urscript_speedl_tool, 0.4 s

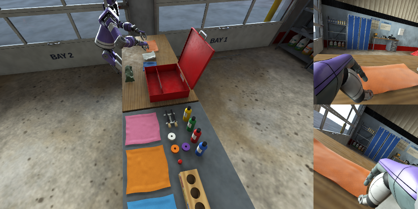R -145 840 1657, 31 94 16, 93 -34 17, 15, tips 15 26 124, 15 68 125, 6 43 74, -10 40 66. L -190 833 1939, 27 70 -66, -96 22 -16, 13, tips 15 -27 124, 15 -66 125, 6 -43 75, -10 -41 66. Base. Camera 1734, -1 76 64, 100 2 0

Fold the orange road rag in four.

speedl(in_tool([0.005, 0.007, -0.057, 0.16, 0.04, -0.13]), a=5) # right
rq_move(209) # right
set_thumb([0.000, -0.003, 0.000]) # right
set_index([0.000, 0.003, 0.000]) # right
set_middle([0.000, 0.000, 0.000]) # right
set_ring([0.000, 0.000, 0.000]) # right
speedl(in_tool([0.036, 0.001, -0.045, -0.18, -0.23, 0.04]), a=5) # left
rq_move(213) # left
set_thumb([0.000, 0.000, 0.000]) # left
set_index([0.001, -0.003, 0.000]) # left
set_middle([0.000, 0.000, 0.000]) # left
set_ring([0.000, 0.000, 0.000]) # left
set_base([0.000, 0.000, 0.000])
